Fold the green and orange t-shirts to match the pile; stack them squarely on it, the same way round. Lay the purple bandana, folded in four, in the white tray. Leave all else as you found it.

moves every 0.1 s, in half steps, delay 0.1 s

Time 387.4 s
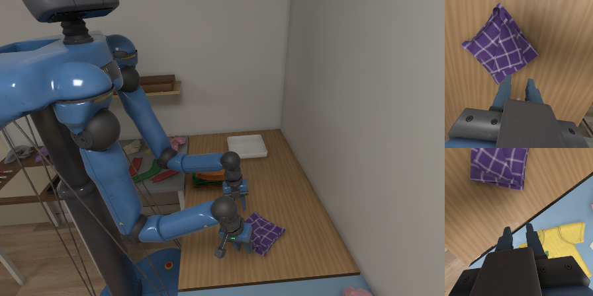C532 R513691386525596516592482465028e425664389 L511697439513599495401513501030e435657479

L500502500
L500522496503504507500
L506540490503508514500
L507546488504510517500
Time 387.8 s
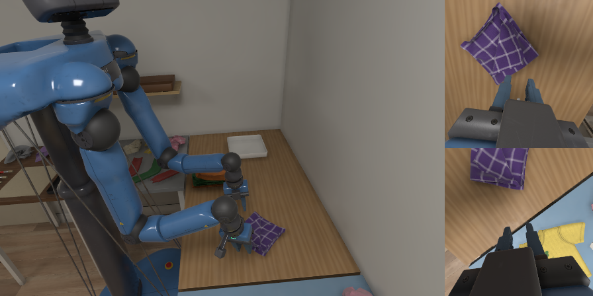C532 R512690386525596515592482465028e425664389 L511700438509599496401510504030e438656478

L507546488505510515500
L504542490505508515500
L502538494506508516497
L500534496506510516497
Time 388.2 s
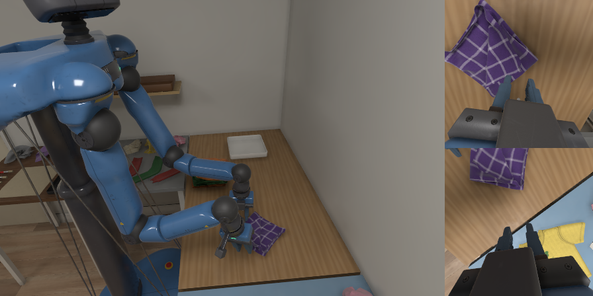C532 R513691386525596515592482465028e425664389 L513709436498600498401499510030e443652475

L499532497503510514500
L500530500502506508500
L500526500501500503497
L500524500
